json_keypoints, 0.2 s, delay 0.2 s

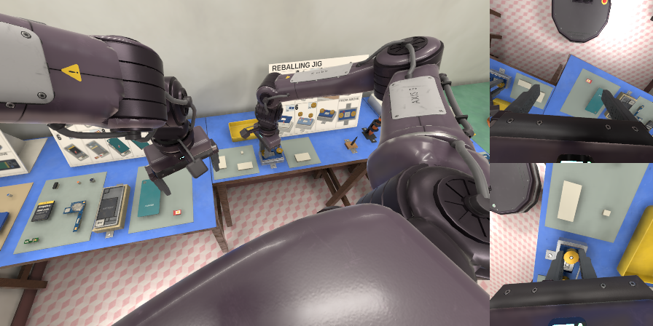R 480 -353 52, -1 0 -100, 100 -3 -1, 25. L 372 -53 278, 0 0 -100, 0 100 0, 110. Camera 117 -40 663, 48 -29 -82, -52 -85 0
{"right": {"points": [480.7, -353.3, 171.5, 457.5, -352.6, 51.6, 502.5, -354.2, 51.4]}, "left": {"points": [372.3, -53.2, 398.2, 372.0, 12.0, 278.3, 372.0, -118.0, 278.0]}}

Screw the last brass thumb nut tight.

{"right": {"points": [480.5, -353.8, 171.4, 468.3, -341.4, 51.4, 492.0, -366.2, 51.3]}, "left": {"points": [372.2, -53.1, 398.2, 371.9, 12.0, 278.2, 372.0, -118.0, 278.2]}}
